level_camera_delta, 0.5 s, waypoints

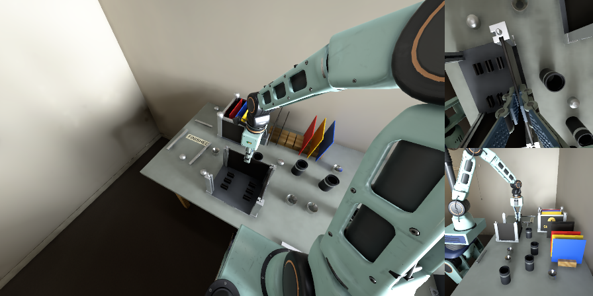R 113 538 365, 0 100 -1, 47 1 88, 4. Base. Head 28 52. Camera 698, 0 79 62, 100 0 0

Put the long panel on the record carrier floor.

R500503500500500500512 B500500500
